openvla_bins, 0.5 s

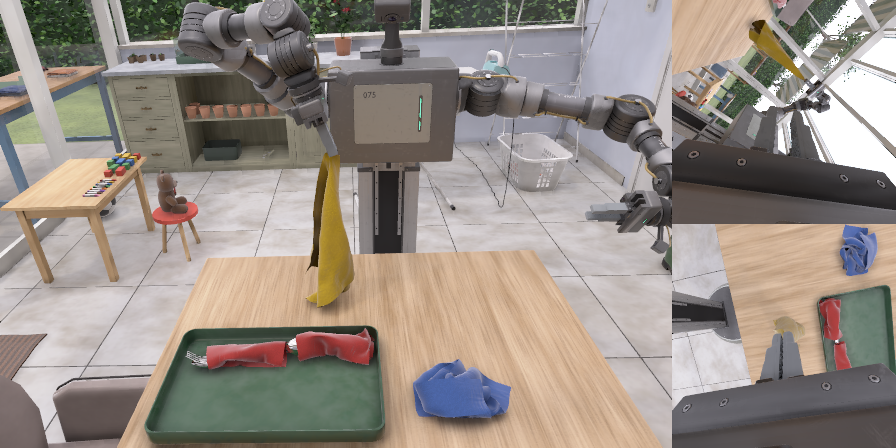R -9 -160 1022, 38 82 43, 1 46 -89, 2. L 596 -27 1101, -100 1 3, -3 -52 -85, 19. Base. Camera 756, -4 -88 -48

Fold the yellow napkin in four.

150 71 109 130 141 118 0 128 128 128 128 128 128 43 128 128 128
